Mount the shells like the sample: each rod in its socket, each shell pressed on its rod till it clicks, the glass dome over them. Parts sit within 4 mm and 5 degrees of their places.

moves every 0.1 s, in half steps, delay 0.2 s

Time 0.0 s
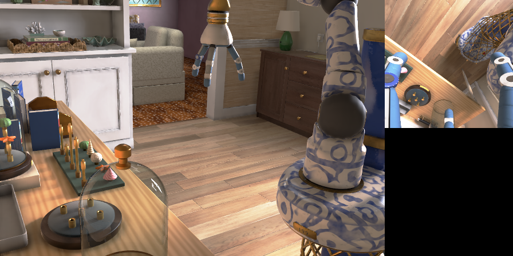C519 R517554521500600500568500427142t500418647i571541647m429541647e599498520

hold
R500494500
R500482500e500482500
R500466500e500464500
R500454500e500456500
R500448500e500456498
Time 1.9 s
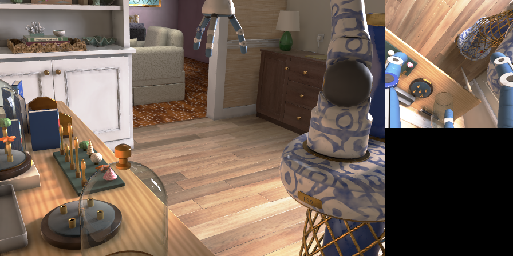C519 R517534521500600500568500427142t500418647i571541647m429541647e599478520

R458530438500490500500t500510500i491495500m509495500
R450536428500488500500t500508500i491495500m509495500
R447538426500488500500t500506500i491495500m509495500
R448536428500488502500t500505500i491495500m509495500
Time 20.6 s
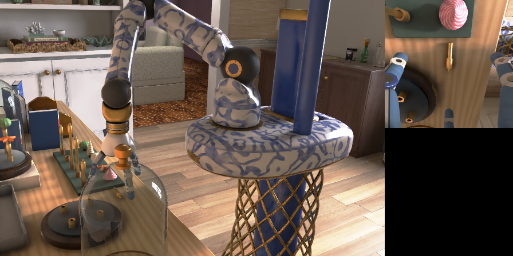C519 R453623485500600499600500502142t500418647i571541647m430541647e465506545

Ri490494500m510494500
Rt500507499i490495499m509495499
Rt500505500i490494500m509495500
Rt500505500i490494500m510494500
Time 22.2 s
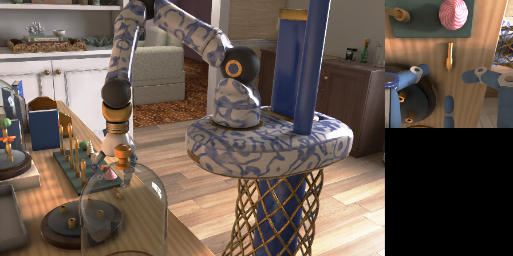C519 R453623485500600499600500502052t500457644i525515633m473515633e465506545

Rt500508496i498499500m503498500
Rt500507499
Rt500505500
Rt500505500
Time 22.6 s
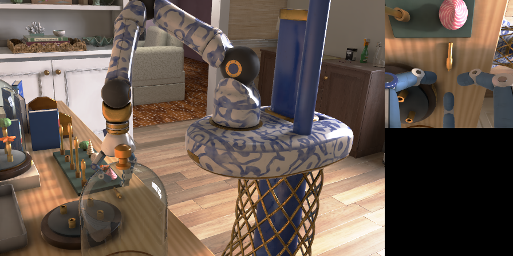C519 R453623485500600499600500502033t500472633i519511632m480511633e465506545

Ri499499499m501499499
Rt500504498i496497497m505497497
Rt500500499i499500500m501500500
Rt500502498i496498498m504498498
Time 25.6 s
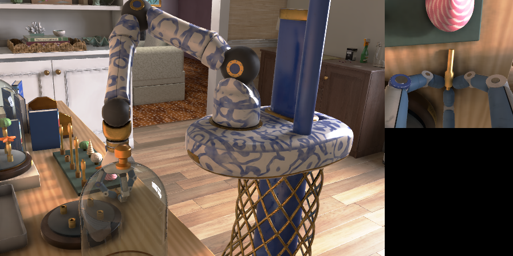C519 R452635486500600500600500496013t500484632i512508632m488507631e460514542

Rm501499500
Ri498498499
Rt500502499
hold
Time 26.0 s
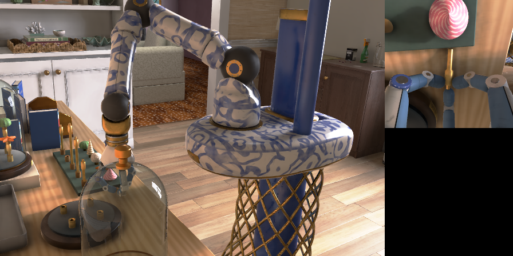C519 R452633487500600500600500496013t500485632i512508632m488507631e462512544

R495492507
R492484514
R489478520
R488478524
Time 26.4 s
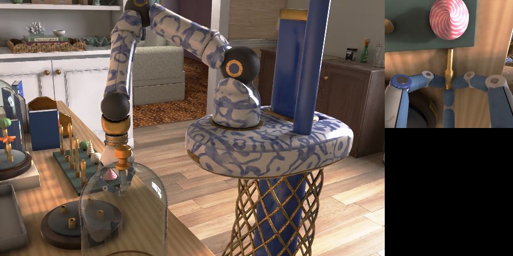C519 R451632488500600500600500496012t500485632i512508632m489506631e462511545

R488482524
R488484522
R492480514
R497476505
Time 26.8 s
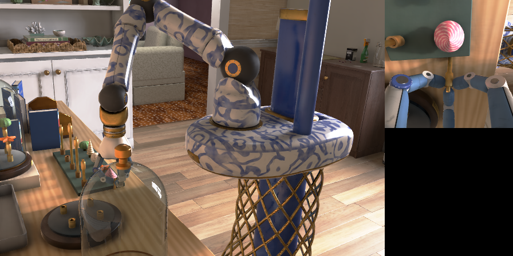C519 R449628493500600500600500496012t500485632i511509632m489506631e465508549

R500472502
R500472500
R502482500
hold
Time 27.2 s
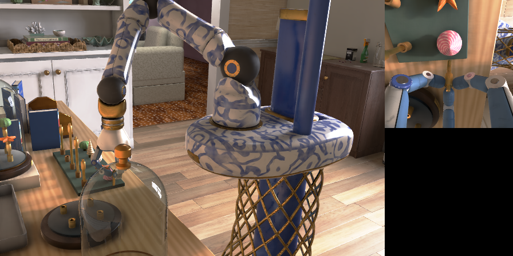C519 R448622495500600500600500496012t500485632i511509632m489506631e468505552

R500500500
hold
R500498500
R500484500
R500468498e516476499
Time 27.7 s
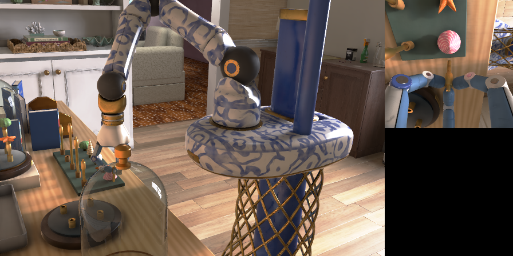C519 R448620494500600500600500496012t500485632i511509632m489506631e469503552

R499464484498500500500
R498470468494502499500
R498478454491502495500
R500484445489502496500i500496499m501500500
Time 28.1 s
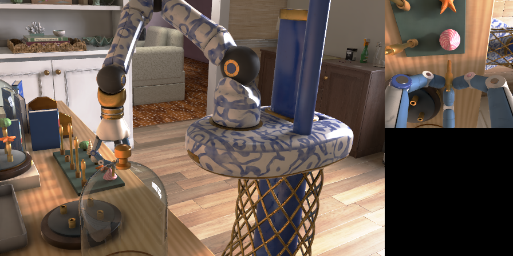C519 R448615493500600499600500496012t500485632i511509632m489506631e472500552

R500486441489504496500
R500486443489504496500
R500486443487504496500
R500486443487502496500
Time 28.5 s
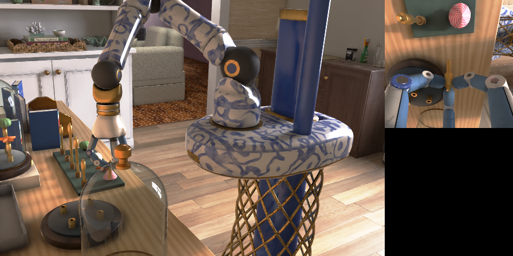C519 R448611481503600492600497494012t500485633i512508633m490506631e469501549

R500486443489502498500
R502488443489502496500
R500486443489504496500
R500486443489504496500
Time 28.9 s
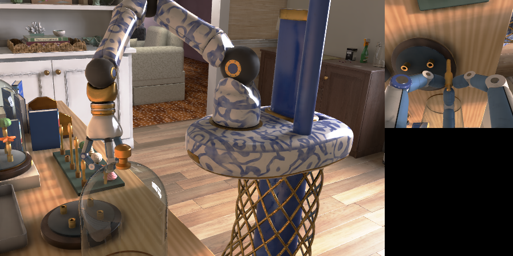C519 R448608469505598483599494492012t500485633i512508633m490506631e466504546

R500490443487504496500
R500492443487502496500
R501498451489502498500
R501504461493502497500
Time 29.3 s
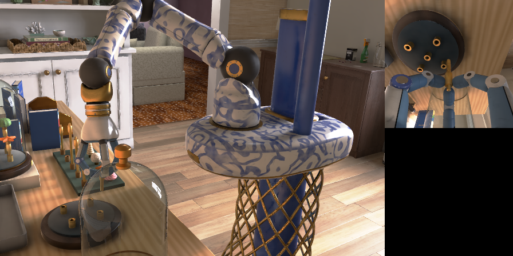C519 R448605456508597475599489490012t500485633i512508633m490506631e463508541

R500504478496502499500
hold
hold
Rt500503498i498498499
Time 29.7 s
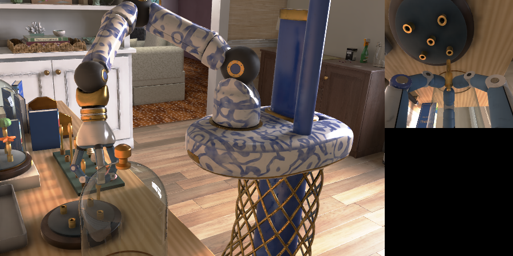C519 R448606447510595470599487489012t500485633i512508633m490506631e460511537

hold
R500504500
R502516500499498496500
R502524498499498494500
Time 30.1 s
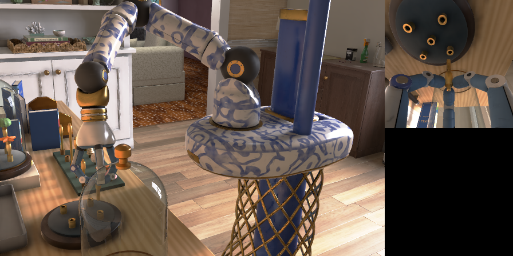C519 R448606447509595469599487489012t500485633i512508633m490506631e460511538

R500526500499500494500
R500522500e493514495
R500518500e497504494
R500516500
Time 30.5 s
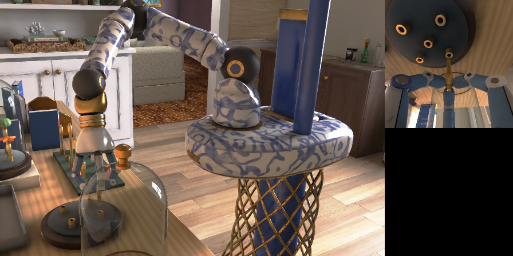C519 R449610447513594469598483490012t500485632i512508633m490506631e458515537

R500514502
R500510500
R500506500
hold
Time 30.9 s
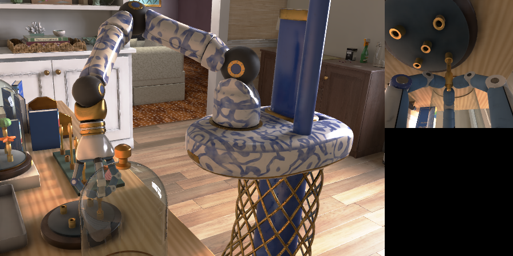C519 R449614447513594469598483490012t500485632i512508633m490506631e457517536

hold
R500504500
R500510500
R500512500
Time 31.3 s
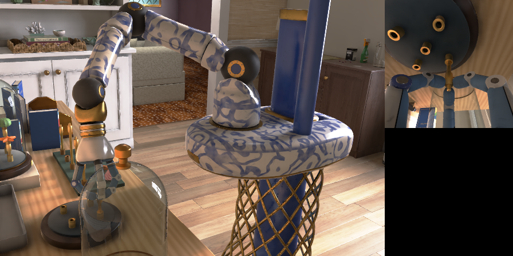C519 R449615447513594469598483490012t500485632i512508633m490506631e457517536

R500512500t500502499i498498498
Rt500501500i499499500
Rt500499500i501500500
Rt500498500i502501500m499501500
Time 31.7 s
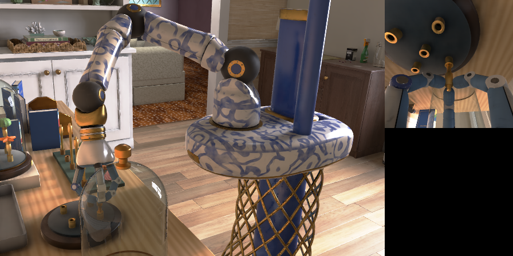C519 R449617447513594469598483490011t500485632i512508633m490506631e457518536

Rt500497500m498501500
Rt500497500i503502500m497502500
Rt500497500i504502500m495503501
Ri503501500m495503501
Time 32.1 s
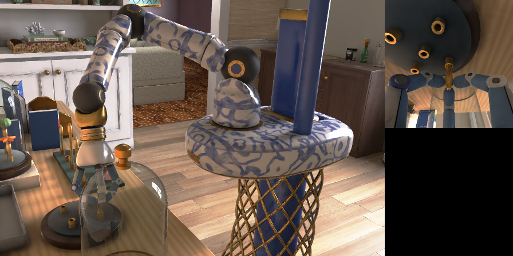C519 R449618447513594469598483490014t500483632i514509633m489506631e457518535

Rm496502501
hold
R500498500
R500484500
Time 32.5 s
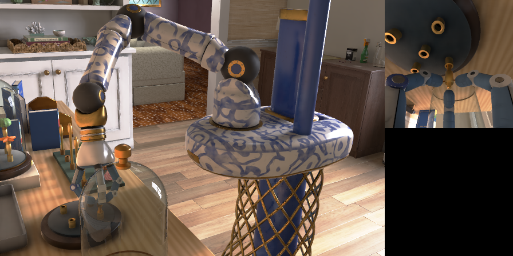C519 R449618447513594469598483490022t500481632i517510633m484509632e457518535

R500464500
R500444502m499500500
R502428500
R502422500
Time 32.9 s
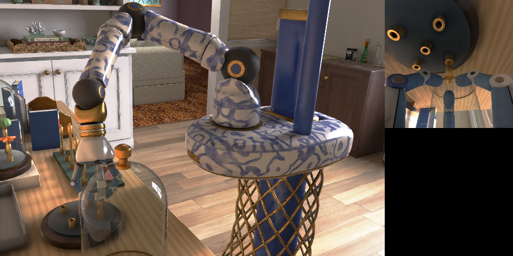C519 R449614447513594469598483490023t500480632i517510633m483510632e457516536

R500422500
R498438500
R500456500
R500478500
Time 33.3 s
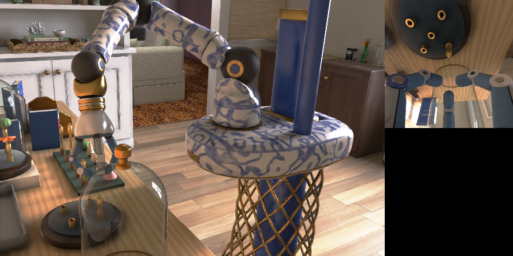C519 R449597447513594469598484490024t500480632i517510633m483510632e462509540

R500494500
hold
hold
hold
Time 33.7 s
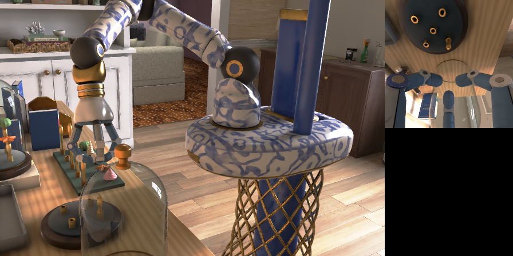C519 R449591447513594469598483490024t500480632i517510633m483510632e463506540

hold
Rt500494505i506503505m495503505
Rt500479513i521512514m479512515
Rt500456516i536520515m465521516
Rt500451510i543525510m457525510
Rt500459502i536521501m464521501
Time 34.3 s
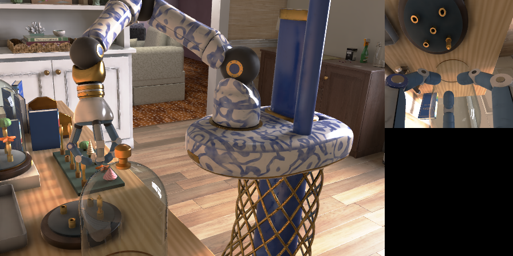C519 R449591447513594469598483490037t500474638i523514639m477513638e463507540

Rt500477497m478513497
hold
hold
R493502517502500502500t500503499i499499499m501499499
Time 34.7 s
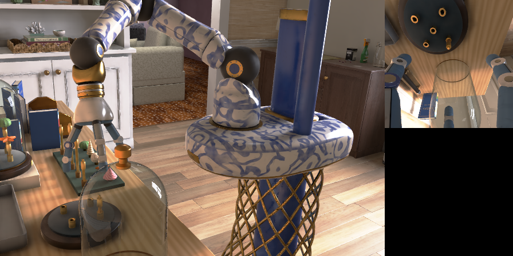C519 R449591447513594469598483490141t500421648i568539648m432539648e463507540

R482506538507500503500t500511500i494496500m506496500
R470510562511500504500t500514500i490494500m510494500
R462514582515500505500t500511500i490494500m510494500
R458516593517498507500t500507500i491495500m510495500e519486529
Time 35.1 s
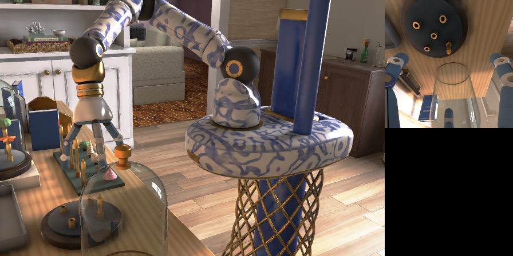C519 R447592451512595471598484489140t500423647i568539647m432539647e464506542

R454516597518498507500t500504500i491495500m510495500
R452516598518500509500t500504500i491495500m510495500
R452516598520500509500t500505500i491495500m510494500
R456516593519500507500t500507500i491495500m510494500
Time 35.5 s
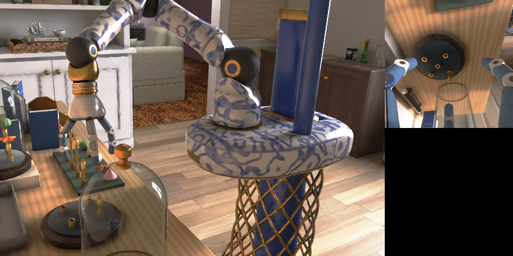C519 R438595470508598482599490489113t500435647i556532647m445532647e468504549

R460520586517500507500t500508500i491494500m510494500
R469522566513500506500t500508500i491494500m510494500
R481520542509500505500t500508500i490494500m510494500
R491512518t500508500i490494500m510494500
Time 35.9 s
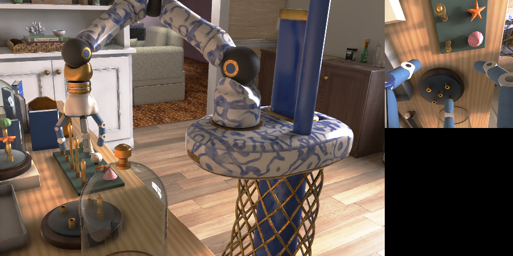C519 R428600491502600495599497488091t500442647i545526647m456525647e470504555

R497502505502500502500t500508500i489494500m511494500
Rt500510500i489494500m511494500
Rt500512500i489494500m511493500
Rt500512500i488494500m510494500
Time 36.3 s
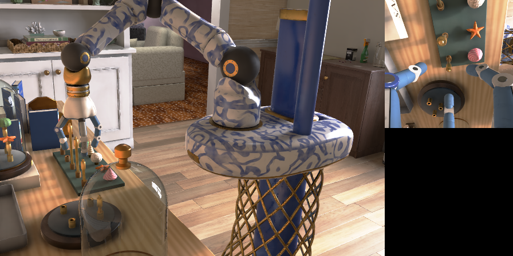C519 R425602497500600499599500488067t500452647i534519647m468519647e471505556

Rt500513500i494497500m505497500
Rt500513499i494497499m504498499
Rt500507500i498498499
Rt500503498i492495497m507496497
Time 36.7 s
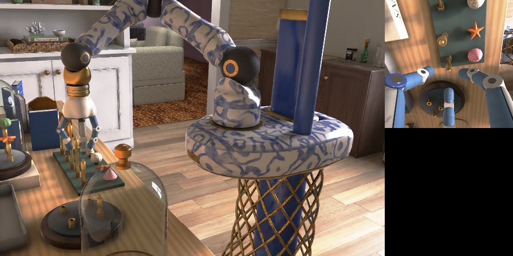C519 R425602497500600499599500488039t500466647i522513647m479512647e471505556

Rt500502500i499499500m501500500
R500496500500502500500i499499500m501499500
R500490500500506500500t500507499i495497498m505497498
R500482500500510500500t500500501i502501501m498501501
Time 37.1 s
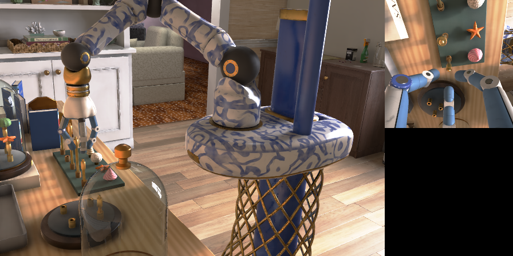C519 R425602497500600499599500488027t500474646i517510645m484510645e471505556

R500478500500514500500t500501500i499500500m500499500
R500488500500516500500t500500501i504502502m496502502
R500510500500516500500
R502524500500516500500
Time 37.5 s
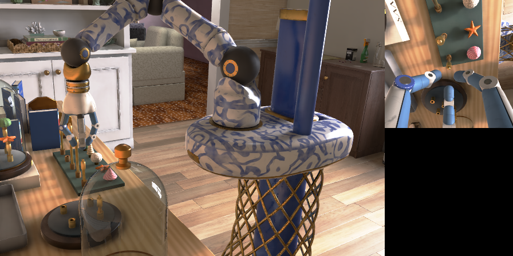C519 R425599497500600499598500481025t500477646i517509646m483510646e472502555

R502524500500514500500i501501500m499501500
R500516500500508500500
R500508500
hold
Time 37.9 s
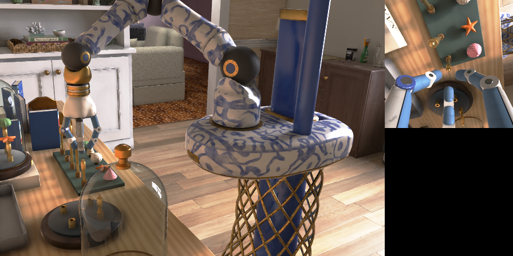C519 R425602497500600499595500469027t500478647i519510647m481510647e471503554

hold
R500512502
R500528502
R500538500e486512490
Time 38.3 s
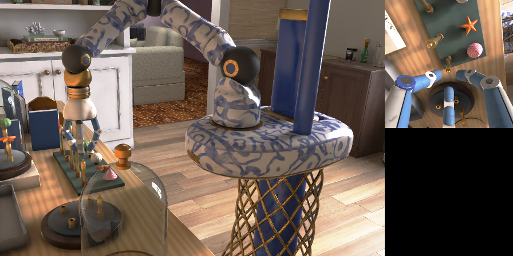C519 R425604497500600499595500468028t500478647i519511647m481511647e471504554

R500542498e486514488
R500538500e487518494
R500528502e489516498
R500514500e493510497
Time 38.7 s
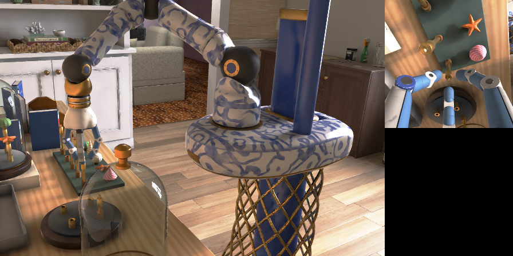C519 R425611497500600499595500468028t500478647i519511647m481511647e468507553

hold
hold
Rt500503500i497498500m502499500
Rt500505500i496497500m504498500
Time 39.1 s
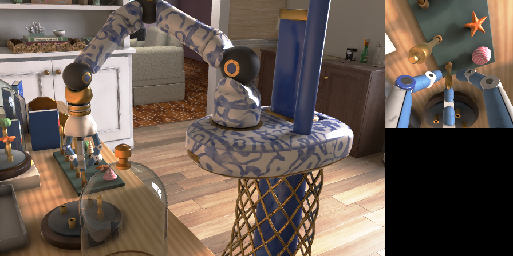C519 R425615497500600500595500468028t500478647i519511647m481511647e467509553

Rt500505500i496497500
Rt500505500i495497500m504498500
Rt500505500i495498500m504497500
Rt500505500i495498500m504497500
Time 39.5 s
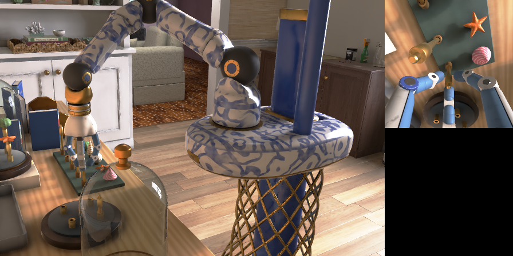C519 R425615497500600499595500468019t500483647i515508647m484509647e467509553

Rt500505500i495497500m504497500
Rt500505500i495497500m505498500
Rt500503499i496498498m504498498
Rt500507496i490494494m510495494
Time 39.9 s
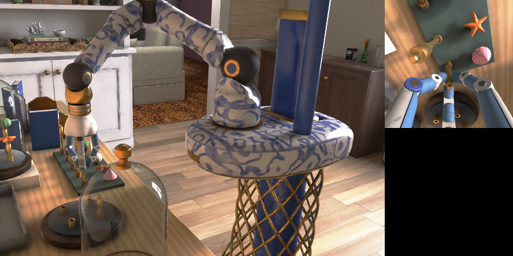C519 R425615497500600499595500468010t500488647i511507648m488507647e467509553

Rt500512493i484491489m516491490
Rt500513492i483490488m516491489
R500496500
R500482500i485491489
